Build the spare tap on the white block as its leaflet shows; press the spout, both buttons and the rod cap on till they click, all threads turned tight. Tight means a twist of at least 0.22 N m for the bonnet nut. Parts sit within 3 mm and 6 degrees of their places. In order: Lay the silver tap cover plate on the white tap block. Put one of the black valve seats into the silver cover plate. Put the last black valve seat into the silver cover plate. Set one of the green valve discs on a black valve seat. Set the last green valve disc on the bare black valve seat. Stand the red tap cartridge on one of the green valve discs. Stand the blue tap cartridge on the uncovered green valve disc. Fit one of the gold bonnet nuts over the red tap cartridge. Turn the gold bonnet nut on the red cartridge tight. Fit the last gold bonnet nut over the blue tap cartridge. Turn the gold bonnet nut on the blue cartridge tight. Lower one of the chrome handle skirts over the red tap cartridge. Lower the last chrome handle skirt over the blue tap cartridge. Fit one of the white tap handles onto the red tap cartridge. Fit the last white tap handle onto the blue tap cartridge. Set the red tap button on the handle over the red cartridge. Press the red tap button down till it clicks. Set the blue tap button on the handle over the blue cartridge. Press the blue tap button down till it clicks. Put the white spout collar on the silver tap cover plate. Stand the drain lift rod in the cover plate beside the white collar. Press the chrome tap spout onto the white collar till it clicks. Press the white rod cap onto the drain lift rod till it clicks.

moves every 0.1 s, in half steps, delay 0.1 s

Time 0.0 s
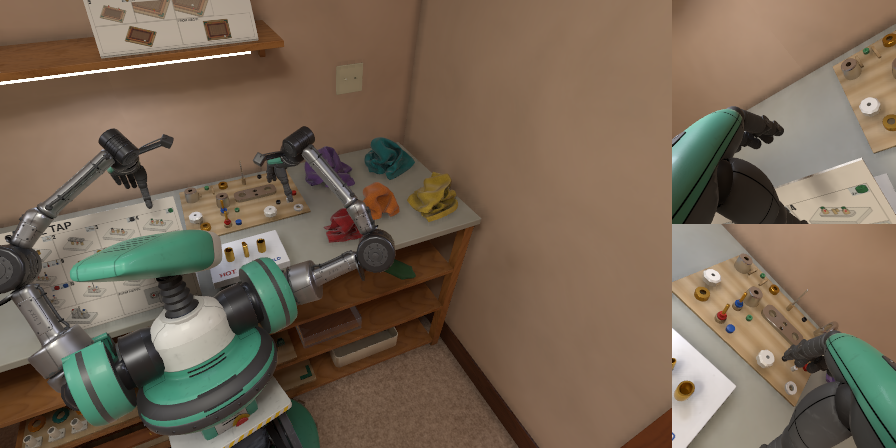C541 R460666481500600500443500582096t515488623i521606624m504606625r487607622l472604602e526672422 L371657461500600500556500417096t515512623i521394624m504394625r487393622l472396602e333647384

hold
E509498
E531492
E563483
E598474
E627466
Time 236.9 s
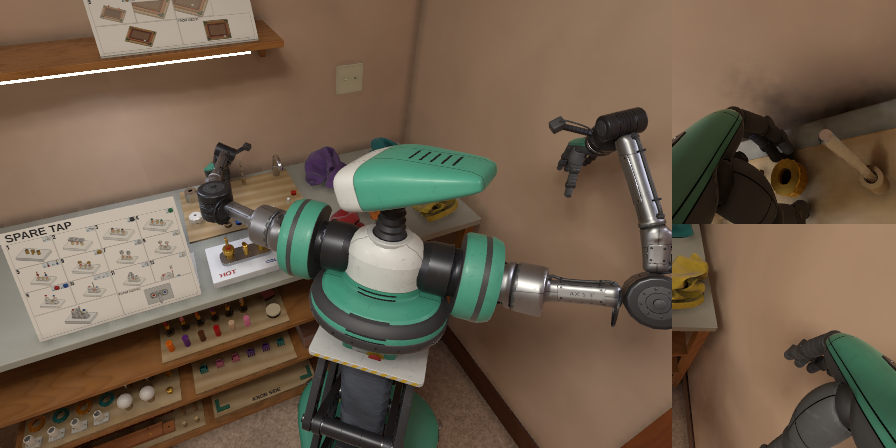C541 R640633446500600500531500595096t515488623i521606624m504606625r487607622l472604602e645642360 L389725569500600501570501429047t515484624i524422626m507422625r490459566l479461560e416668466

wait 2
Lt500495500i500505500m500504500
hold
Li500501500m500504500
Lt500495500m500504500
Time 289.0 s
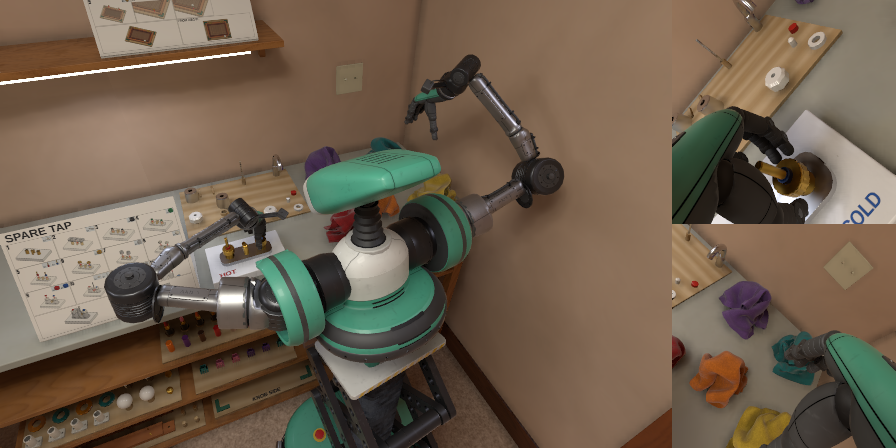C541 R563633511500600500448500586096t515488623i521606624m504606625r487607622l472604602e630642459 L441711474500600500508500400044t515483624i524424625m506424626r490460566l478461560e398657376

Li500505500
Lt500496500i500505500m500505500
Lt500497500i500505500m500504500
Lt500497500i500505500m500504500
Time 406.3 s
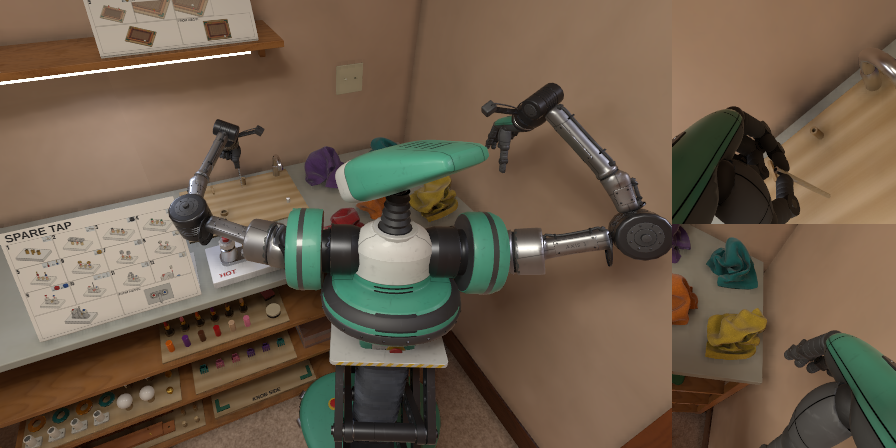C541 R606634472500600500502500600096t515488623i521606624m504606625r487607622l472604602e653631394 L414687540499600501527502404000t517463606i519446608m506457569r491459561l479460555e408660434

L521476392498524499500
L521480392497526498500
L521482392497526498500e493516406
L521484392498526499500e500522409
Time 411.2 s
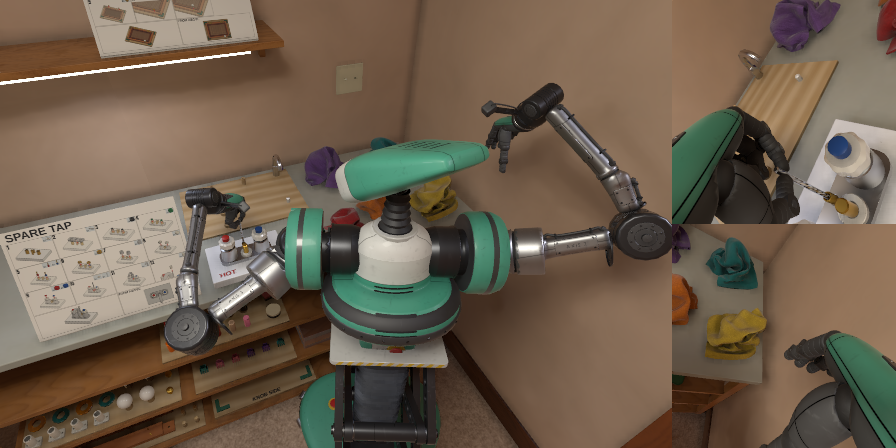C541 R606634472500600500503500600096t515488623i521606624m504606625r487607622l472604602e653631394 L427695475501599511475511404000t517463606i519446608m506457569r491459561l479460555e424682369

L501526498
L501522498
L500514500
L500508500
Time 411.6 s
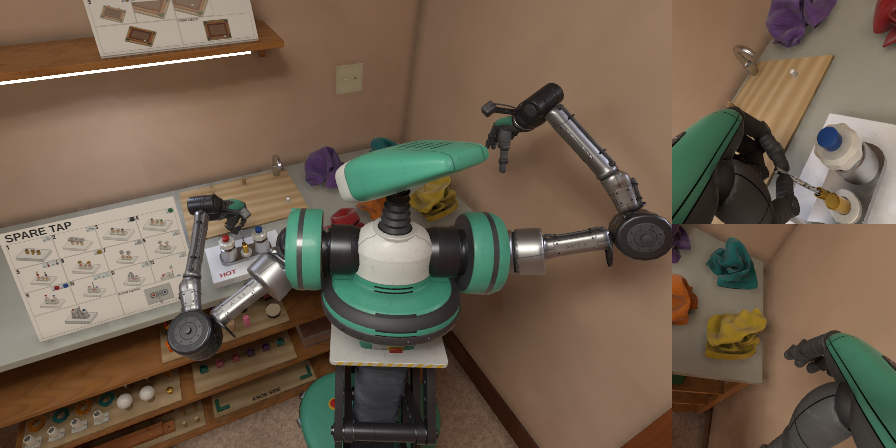C541 R606634472500600500503500600096t515488623i521606624m504606625r487607622l472604602e653631394 L427700474501599511475511404000t517463606i519446608m506457569r491459561l479460555e425683368

L500502500
hold
Lt501498500i500503498
hold
Lt501499500i500502499
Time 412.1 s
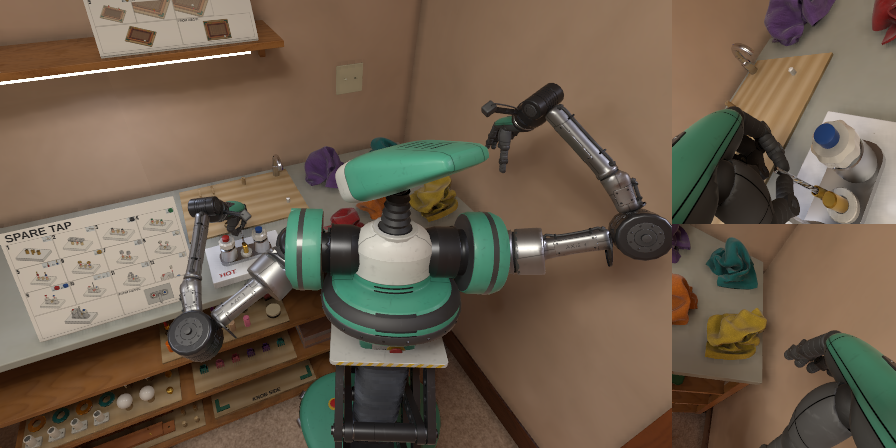C541 R606634472500600500503500600096t515488623i521606624m504606625r487607622l472604602e653631394 L427701474501599511475510404000t517464606i519446608m506457569r491459561l479460555e426683368

Lt500499500i500501500
L500498500t500500499i501499500
L500494500t499501500i500498500
L500490500t500502500i500498500
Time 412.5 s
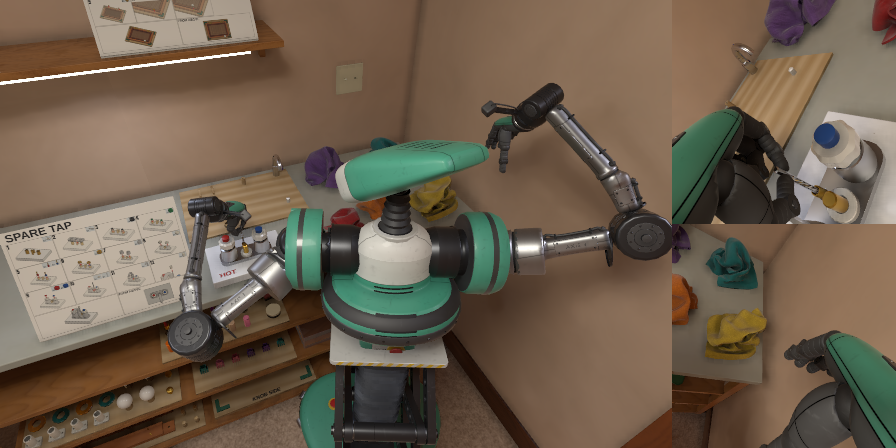C541 R606634472500600500503500600096t515488623i521606624m504606625r487607622l472604602e653631394 L427701474501599511475510404000t517464606i519445608m506457569r491459561l479460555e425683368

L500480500t500503500i500497500
L500470500t500506500i499493500m500500501r500500501l500500501
L500460500i499492500m500500503r500500502l500500502
L500454500t500502500m500500504r500501503e486502514
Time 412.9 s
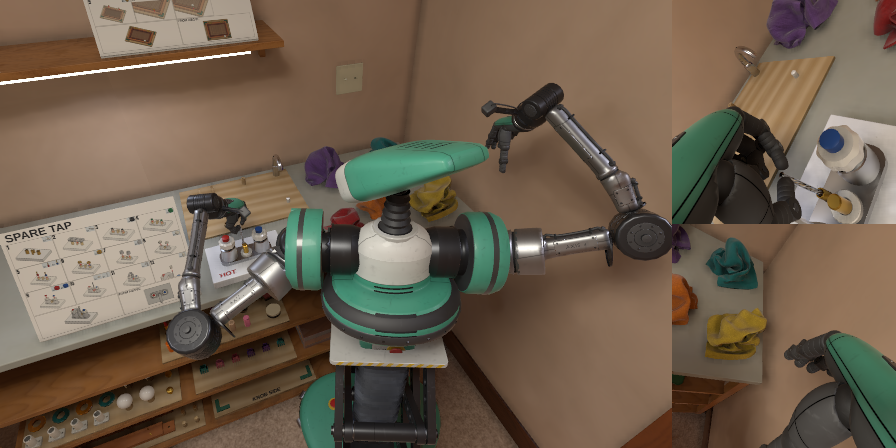C541 R606634472500600500503500600096t515488623i521606624m504606625r487607622l472604602e653631394 L427696474501599511475511404005t517468606i519440608m506457569r491459562l479460556e424682369

L500458500m500500504l500500502
L500462500i499500499r499500502
L500472500r499500502l500500501
L500480500l500501501
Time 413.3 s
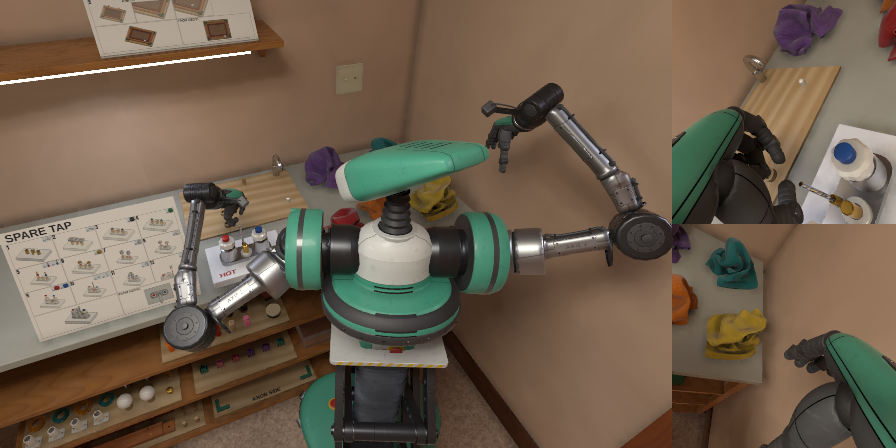C541 R606634472500600500503500600096t515488623i521606624m504606625r487607622l472604602e653631394 L427688474501599511475511404008t517469606i518436608m506457573r490460564l479460558e421681373

L500488500
hold
Ll501500501
hold
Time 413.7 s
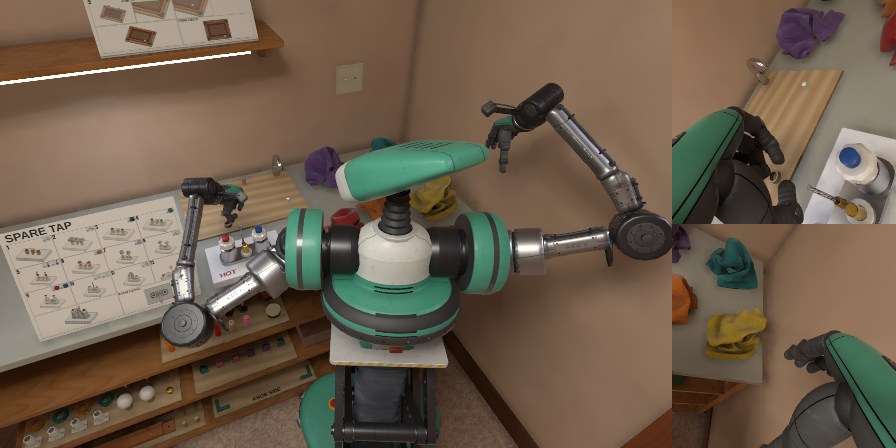C541 R606634472500600500503500600096t515488623i521606624m504606625r487607622l472604602e653631394 L427686474501599511475511404008t517469606i518437608m506457573r490460566l478461559e420681373

hold
Li500500501
Lt501503504i499496506m500500505
Lt501514514i500483515m499496521
Lt502530518i502469517m498475543
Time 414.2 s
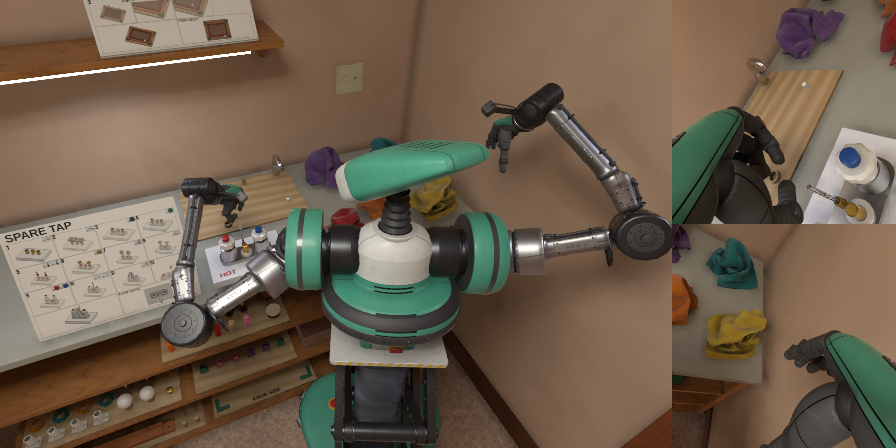C541 R606634472500600500503500600096t515488623i521606624m504606625r487607622l472604602e653631394 L427686474501599511475511404009t517470607i517435609m506457574r490460566l479460559e420681373

Lt500534513i505467510m499451546
Lt497530504i505476502m501442530
Li505488498m502462509
Lm502479500
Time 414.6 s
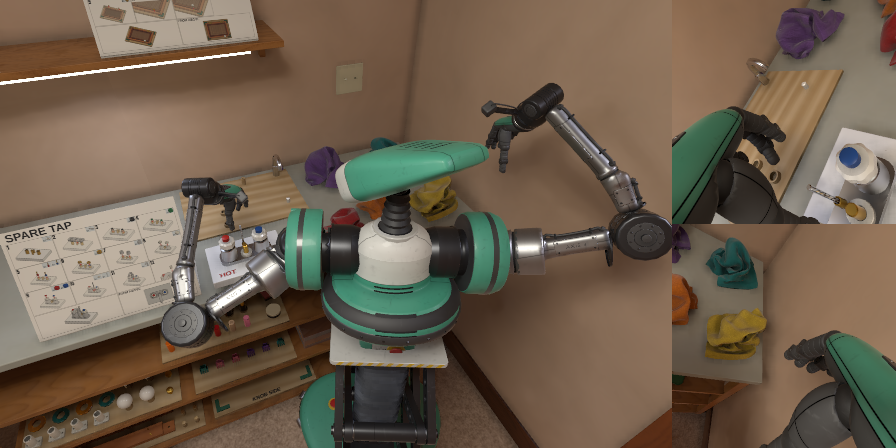C541 R606634472500600500503500600096t515488623i521606624m504606625r487607622l472604602e653631394 L427686474501599511475511404092t517508624i521397625m505406626r490460566l479460559e420681373

Lt499502499
hold
Lm500499500
hold
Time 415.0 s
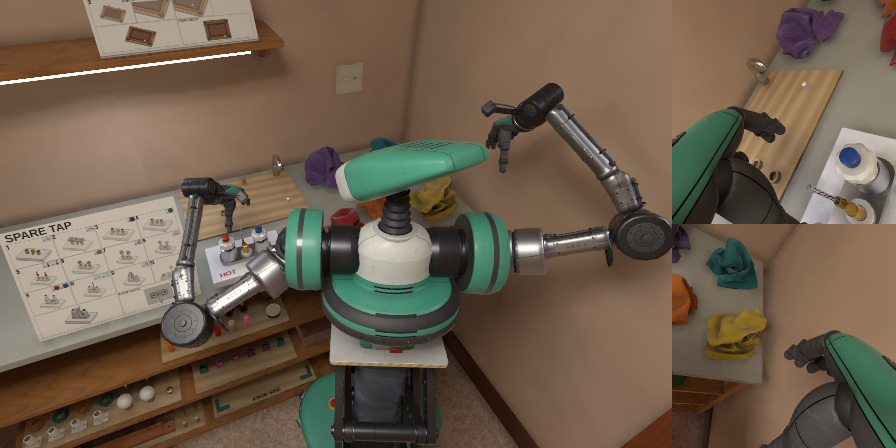C541 R606634472500600500503500600096t515488623i521606624m504606625r487607622l472604602e653631394 L427686474501599511475511404096t515512623i524394624m507394625r490460566l479460559e420681373

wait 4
L500494500t500489502i500509501m500505500
L501488503502502501500t500484502i500515501m500510500
L503484514501506503500t500483501i500515501m500512500
L503484531499510504500t500488500i500512500m500512500
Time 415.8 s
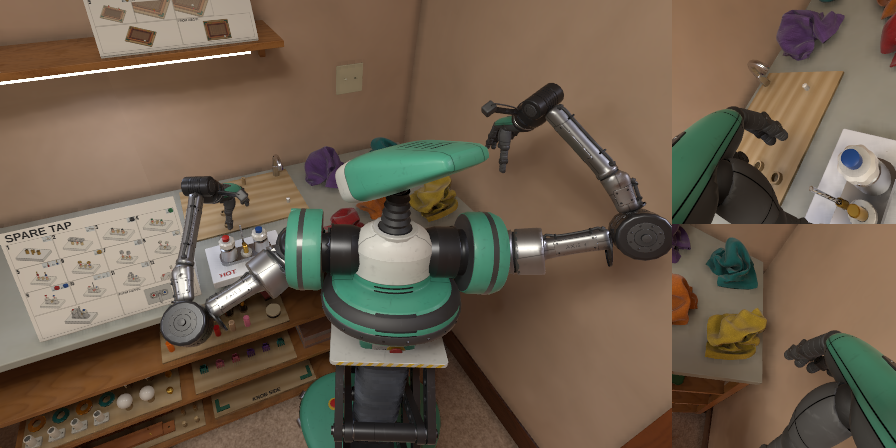C541 R606634472500600500503500600096t515488623i521606624m504606625r487607622l472604602e653631394 L427684475500599511473511404078t515498625i524408625m507403625r490460566l479460559e419680375

L507490550501514506500t500489500i500512500m500512500
L511494570502516508500t499487500i500512500m500512500
L515498587502520511500t500487500i500512500m500512500e458470578
L517500598502524511500i500505500m500512500e458466592
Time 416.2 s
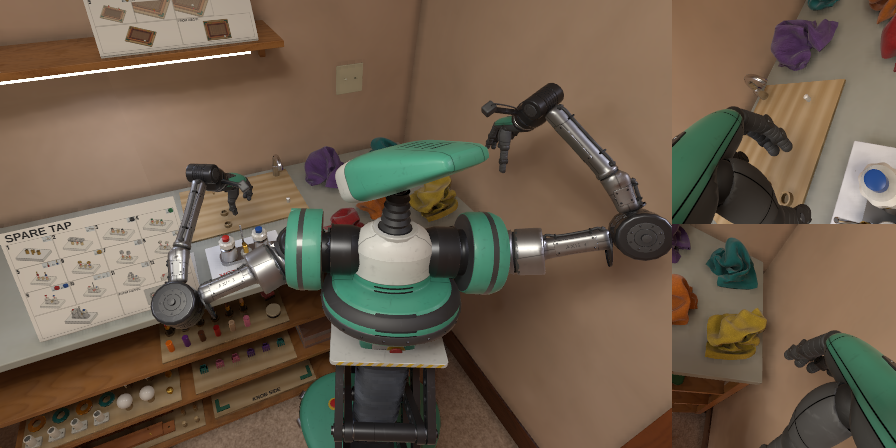C541 R606634472500600500503500600096t515488623i521606624m504606625r487607622l472604602e653631394 L429682486497599511464509407053t515486625i524421625m507416625r490460566l479460559e414676382

L517500608504526512500t500498500i500505500m500510500e468464599
L518500610504526512500t500498500i500503500m500505500e472462604
L519498613507526512500t500499500i500502500m500501500
L519502613507526512500t500496499i500503499m500501499r500500498l500500498
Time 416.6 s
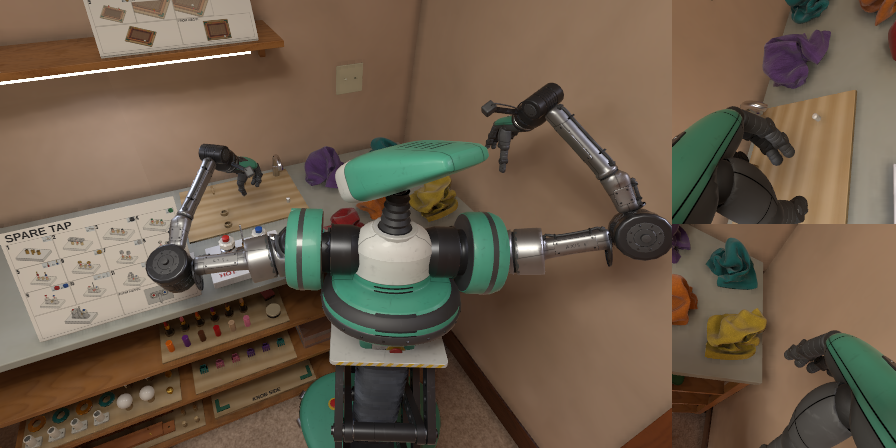C541 R606634472500600500503500600096t515488623i521606624m504606625r487607622l472604602e653632394 L433683511491598515445507417038t515480625i524427625m507426625r490460566l479460559e405666408

L519504613508528513500t500499500i500501500m500501500r501500500l500501500
L517506612508528513500t500497500i500502500m500503500r500500499l500500499
L517508612508528513500t500501500i500499500m500501500r500500501l500500501
L517510612509526511500i500499500
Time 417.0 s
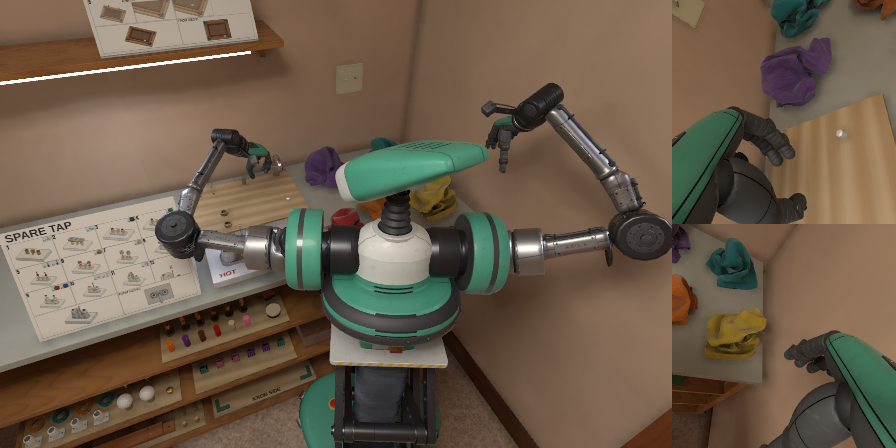C541 R606634472500600500503500600096t515488623i521606624m504606625r487607622l472604602e653632394 L436684534486597521429505429034t515477624i524429625m507428625r490460565l479461559e407660430

L517512612509526511500e530476596
L517514612509526511500e540476599
L517510612511528509500
L516514609511528509500
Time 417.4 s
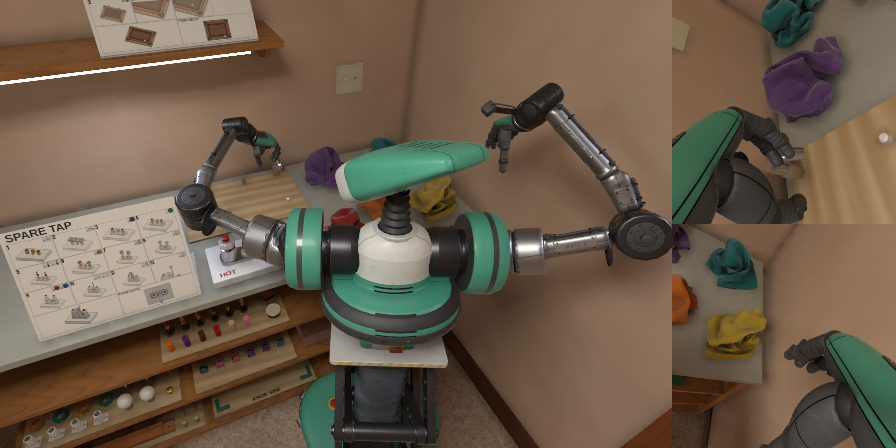C541 R606634472500600500503500600096t515488623i521606624m504606625r487607622l472604602e653631394 L440686557484594529417503444036t515479624i524428625m507428625r490460566l478461559e415655450

L513512600512524508500
L510512586510520507500
L506508567508516506500
L506508549507514504500
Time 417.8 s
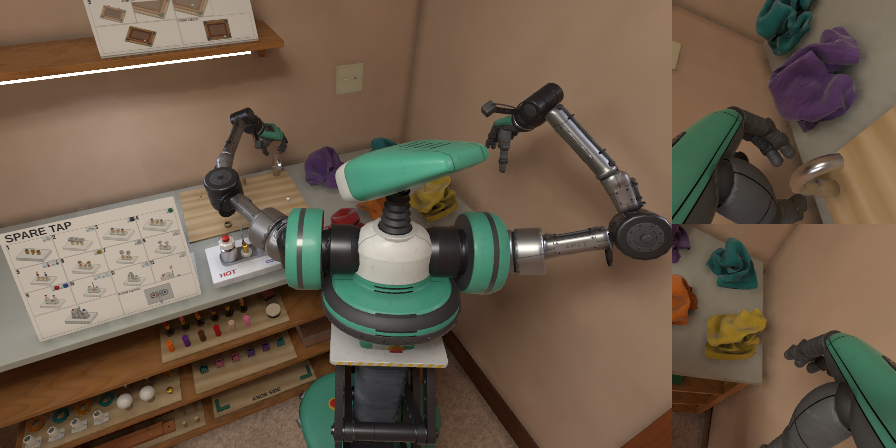C541 R606634473500600500503500600096t515488623i521606624m504606625r487607622l472604602e653632394 L443689573485592536410502456036t515479624i524428625m507428625r490460566l478461559e425656464

L503510531505508503500
L502512516503506502500
hold
hold
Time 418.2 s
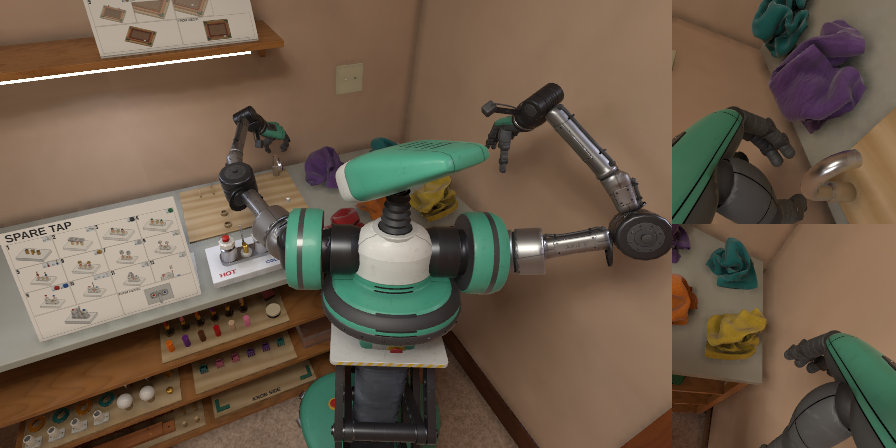C541 R606634473500600500503500600096t515488623i521606624m504606625r487607622l472604602e653631394 L443691579485591539407501462036t515479624i524428625m507428625r490460566l478461559e433657472

L498500499
hold
hold
L501506498500498500500
L501514498498496499500
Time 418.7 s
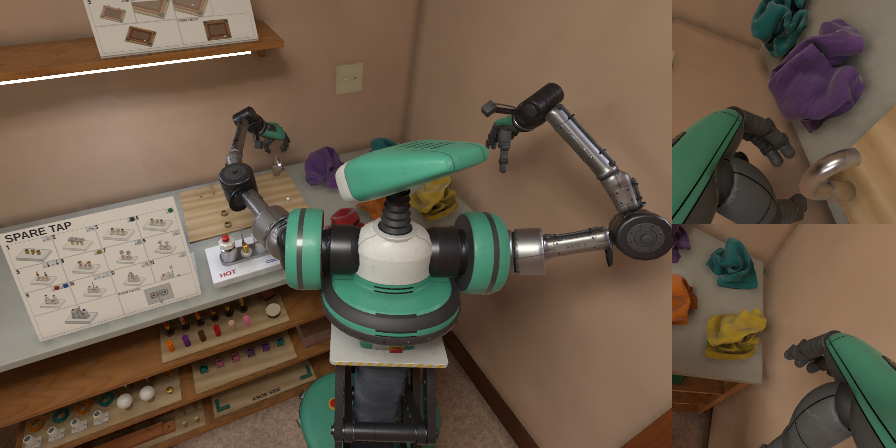C541 R606634472500600500503500600096t515488623i521606624m504606625r487607622l472604602e653631394 L443691579485591539408501462036t515479624i524428625m507428625r490460566l478461559e433657472

L499524497
L498530499
L500530500
L500526500e497504498
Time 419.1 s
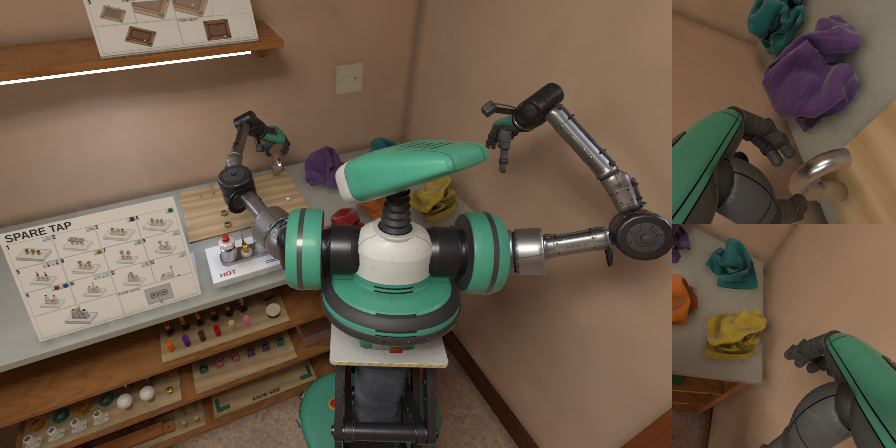C541 R606634472500600500503500600096t515488623i521606624m504606625r487607622l472604602e653631394 L443697579485591538408501460036t515479624i524428625m507428625r490460566l478461559e432660471

L500516500
L500508500
L501504498
hold
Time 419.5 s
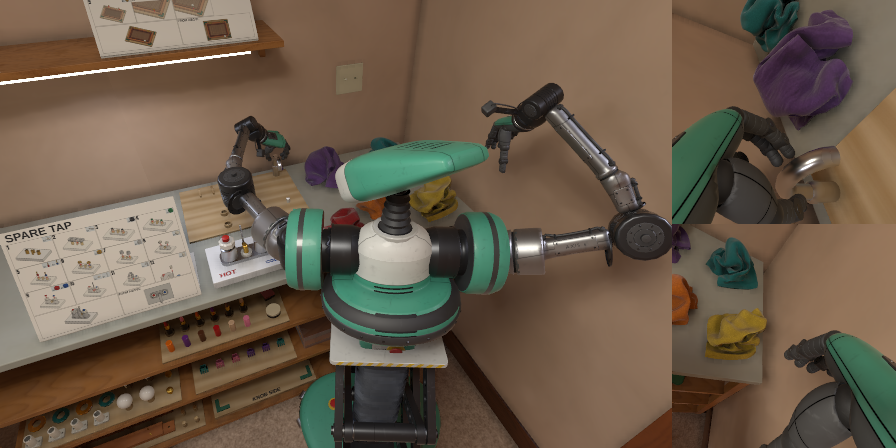C541 R606634472500600500502500600096t515488623i521606624m504606625r487607622l472604602e653632394 L443700579485591539408501460036t515479624i524428625m507428625r490460566l478461559e431660471

L500500500
hold
Lt500498500i500502500m500502500
Lt500496500i500504500m500504500
Lt500496500i500504500m500504500
Lt500496500i500504500m500504500
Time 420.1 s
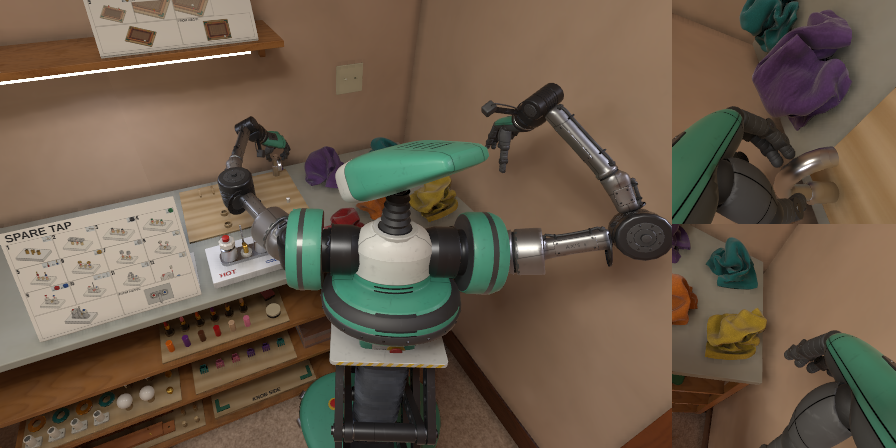C541 R606634472500600500503500600096t515488623i521606624m504606625r487607622l472604602e653632394 L443700579485591539408501460031t515476624i524430625m506430625r490460566l478461559e431660471

Lt500497500i500504500m500504500
Lt500497500i500504500m500504500
Lt500497500i500504500m500504500
Lt500497500i500504500m500504500
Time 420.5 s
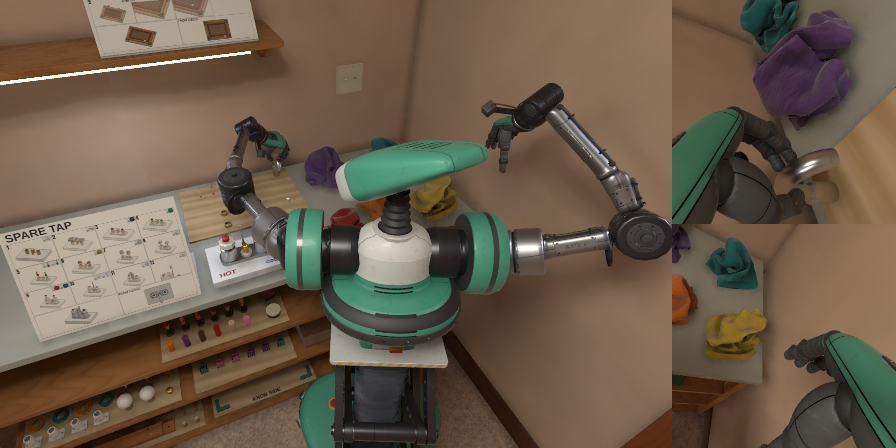C541 R606634472500600500503500600096t515488623i521606624m504606625r487607622l472604602e653632394 L443700579485591539408501460023t515473624i524435625m506435625r490460566l478461559e431660471

Lt500496500i500504500m500504500
Li500505500m500505500
Lt499500500i500501500m499500500
Lt501487496i499505498m499505497r500500499l501500499
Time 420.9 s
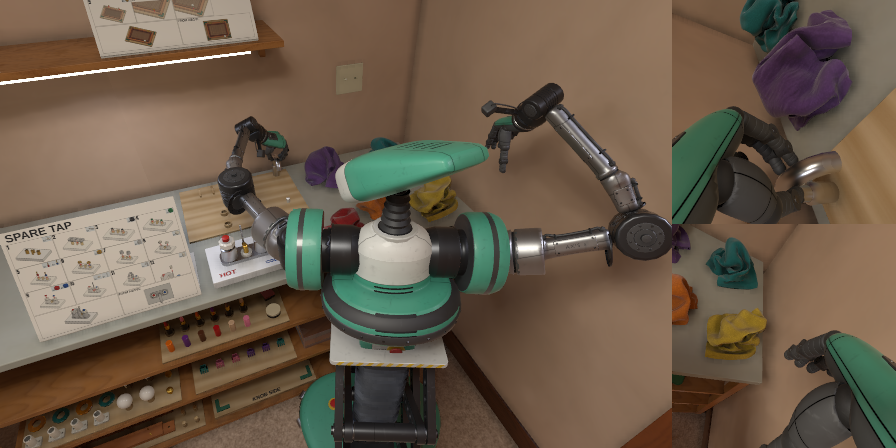C541 R606634472500600500503500600096t515488623i521606624m504606625r487607622l472604602e653632394 L443700579485591539408501460018t515471625i524438626m507438625r490460566l478461559e431660471

Lt502474491i498511496m499510495r500500497l501500497
Lt504465484i497516493m499516492
Lt504468486r500500497
Lt504468486i497518493m500516493r500500497l500500498
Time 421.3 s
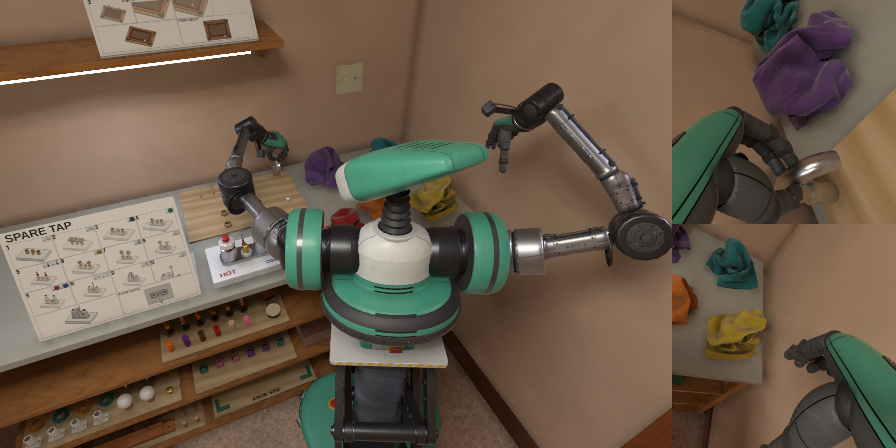C541 R606634472500600500503500600096t515488623i521606624m504606625r487607622l472604602e653632394 L443700579485591539408501460014t515468624i523439625m505439624r490460563l479461557e431660471

Ll500500498
L500496500r500500497l500499498
L500492500r500500497l501499498
L500482500
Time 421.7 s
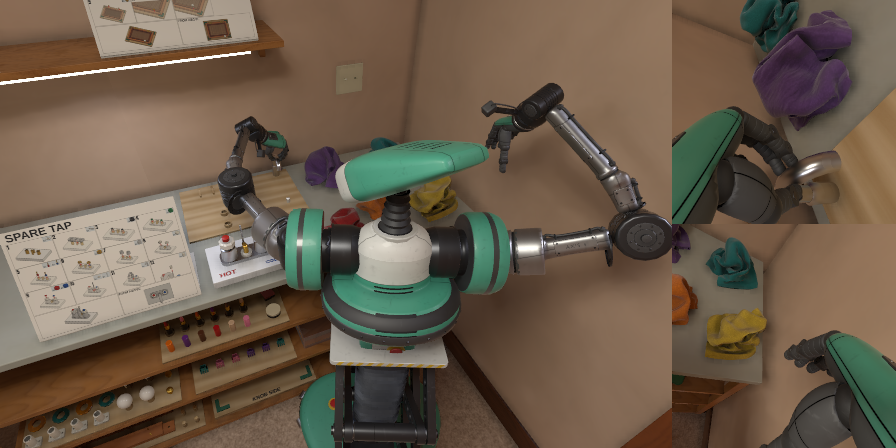C541 R606634472500600500503500600096t515488623i521606624m504606625r487607622l472604602e653632394 L443700579485591538408501460014t515468624i523439625m507439625r490460560l479460554e431660471

L501472498r500499498l500499498
L501462498
L501456496
L498452482r500499498l500499498
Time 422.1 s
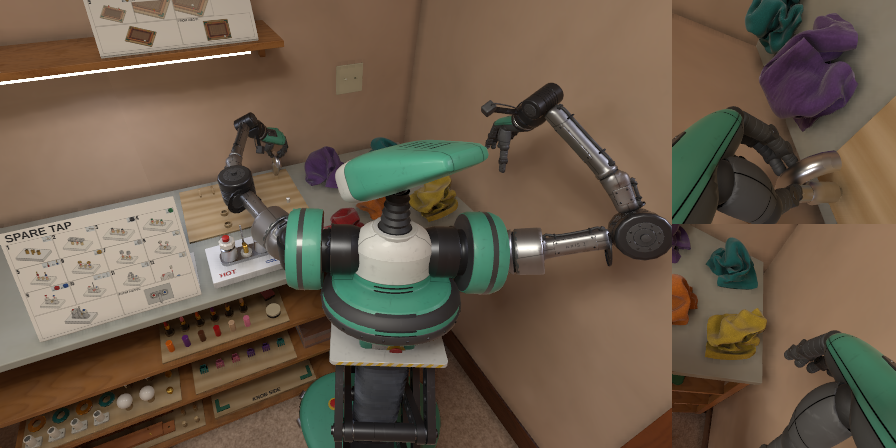C541 R606634473500600500503500600096t515488623i521606624m504606625r487607622l472604602e653632394 L443694579485591539408502460014t515468624i523439625m507439625r490459558l479459552e432657471

L493454464
L490458443
L487462429r499498499
L485462418e441490427
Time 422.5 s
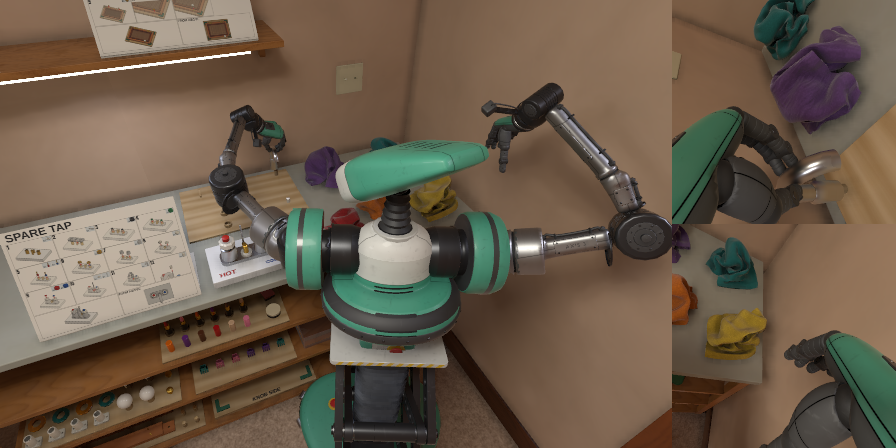C541 R606634473500600500502500600096t515488623i521606624m504606625r487607622l472604602e653632394 L442686571485591539408501460014t515468624i523439625m507440625r490459556l478458551e423655462

L483460410e444488425
L484458401
L483456395497500501500
L481454394
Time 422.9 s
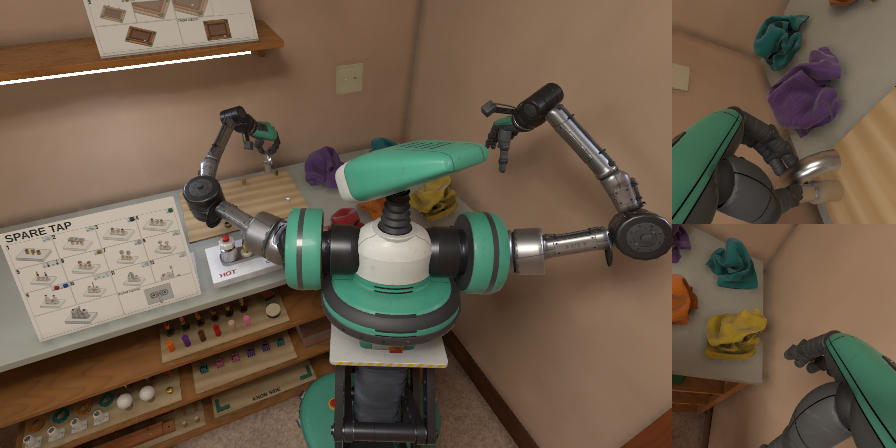C541 R606634473500600500502500600096t515488623i521606624m504606625r487607622l472604602e653632394 L439679555484591539408501460014t515468624i523439625m507440625r490457556l478458550e414654449

L481454394498502499500
L481456394
L480458393
L481460391
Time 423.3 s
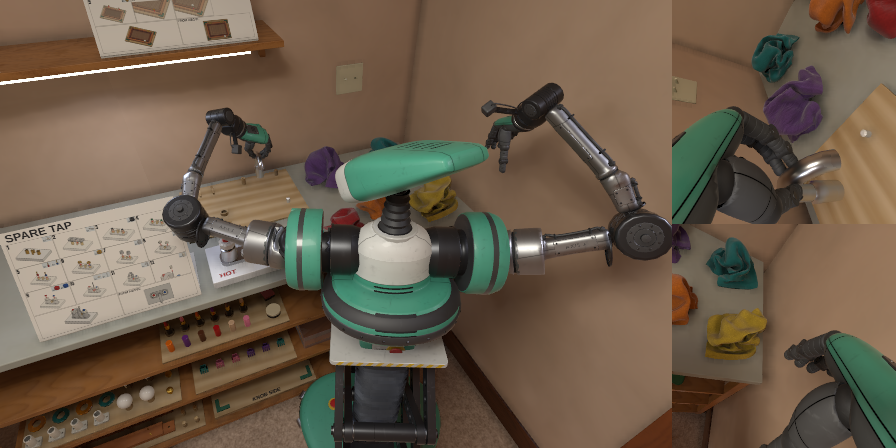C541 R606634473500600500503500600096t515488623i521606624m504606625r487607622l472604602e653632394 L435669531485591539408501461014t515468624i523439625m507440625r490457556l478458550e406658428

L481462391
L481462391497500501500
L479464390
L479466390e499528440
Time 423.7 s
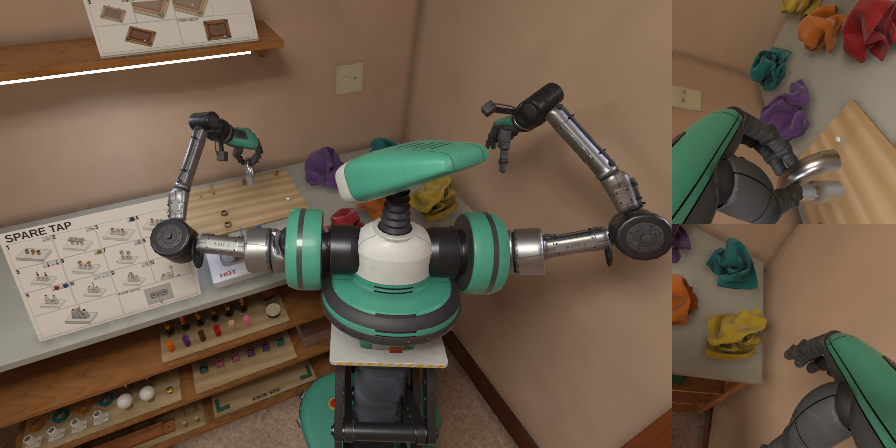C541 R606634472500600500503500600096t515488623i521606624m504606625r487607622l472604602e653632394 L431662509484591538408501461014t515468624i523439625m507440625r490457556l478458550e405663413

L481466391e502530446
L483468402498502499500e507528457
L486472416e506524466
L488480432
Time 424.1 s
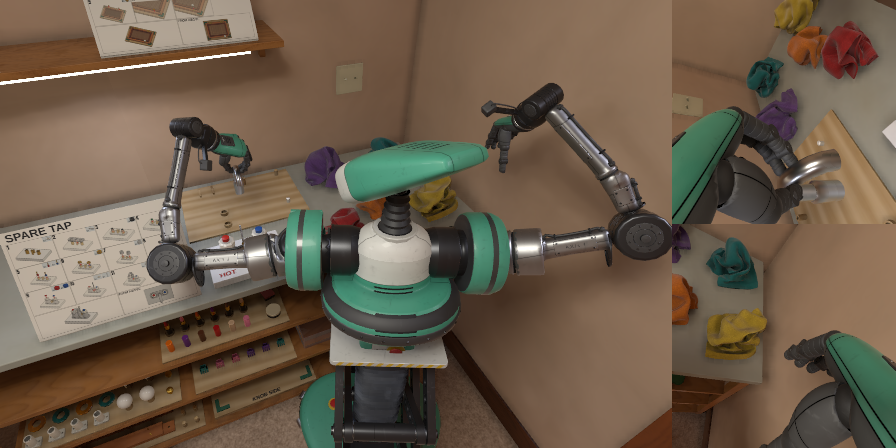C541 R606634472500600500503500600096t515488623i521606624m504606625r487607622l472604602e653631394 L427655488484591538408501461014t515468624i523439625m507440625r490457556l478458550e406669404

L489488447
L494496470
L498502484
L501504496
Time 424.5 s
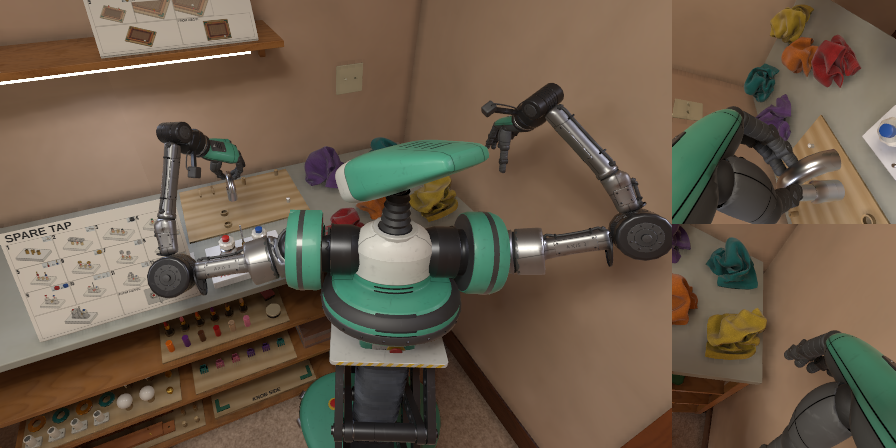C541 R606634472500600500503500600096t515488623i521606624m504606625r487607622l472604602e653631394 L425654479485591538408501461014t515468624i523439625m507440625r490457556l478458550e407671400

hold
hold
hold
B497498500
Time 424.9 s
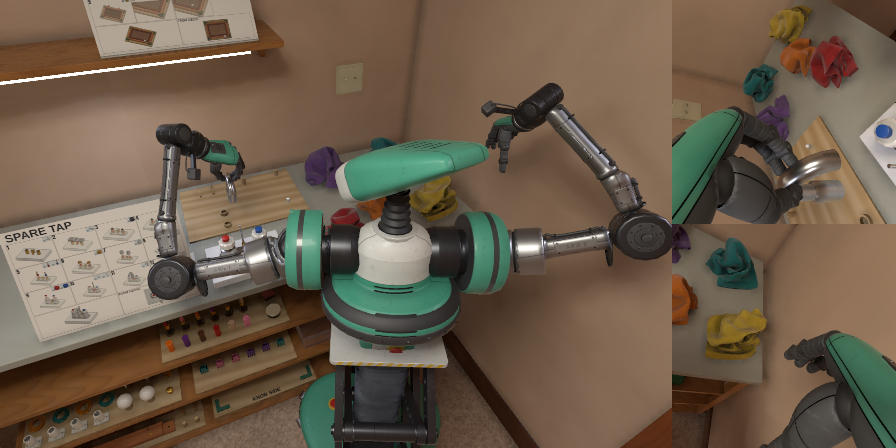C541 R606634472500600500503500600096t515488623i521606624m504606625r487607622l472604602e653631394 L425654479485591538408501461014t515468624i523439625m507440625r490457556l478458550e407671400

B488493501
B476485503
B466479505
B462477505
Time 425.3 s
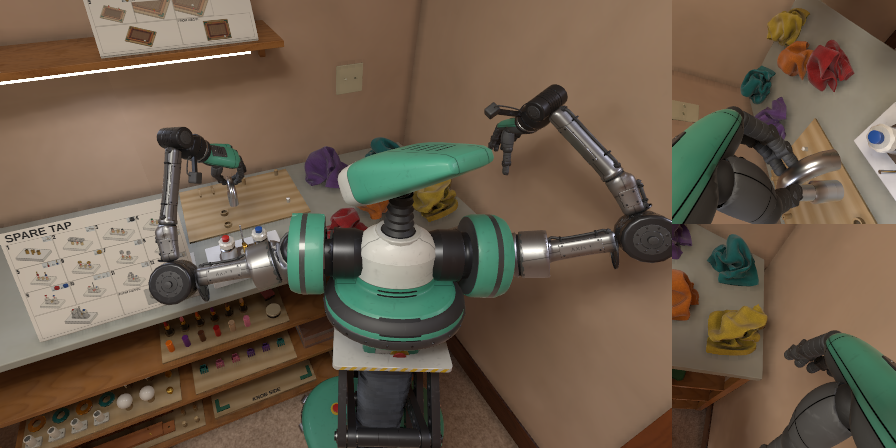C541 R609634466500600500502500600096t515488623i521606624m504606625r487607622l472604602e658631387 L428655471485592537408501461014t515468624i523439625m507440625r490457556l478458550e412671391

B465479504
B474484503
L493504510 B487492502
hold
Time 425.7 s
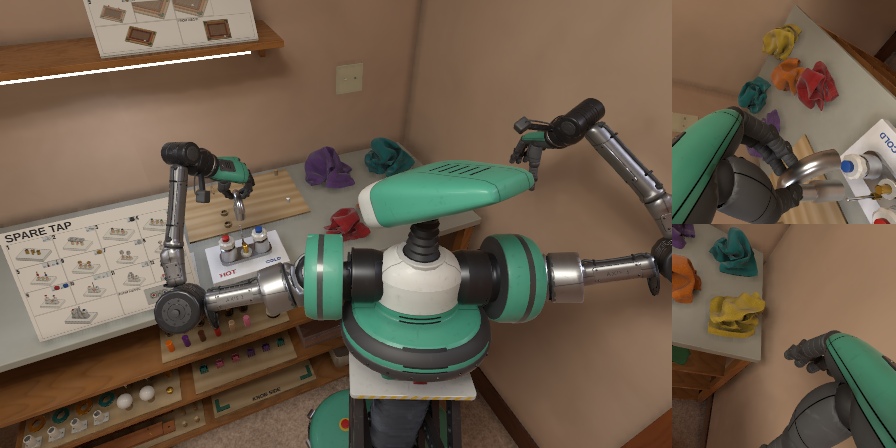C541 R617633452500600501501499600096t515488623i521606624m504606625r487607622l472604602e664631376 L436654456484591538408500460014t515468624i523439625m507440625r490457556l478458550e418671378

hold
hold
hold
hold
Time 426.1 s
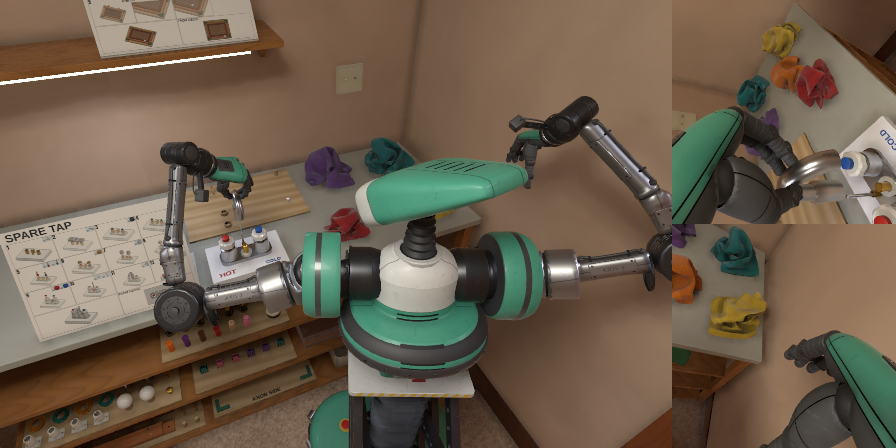C541 R615634455500600500501500600096t515488623i521606624m504606625r487607622l472604602e664631377 L434655458484591537408501460014t515468624i523439625m507440625r490457556l478458550e418671378

hold
hold
hold
hold
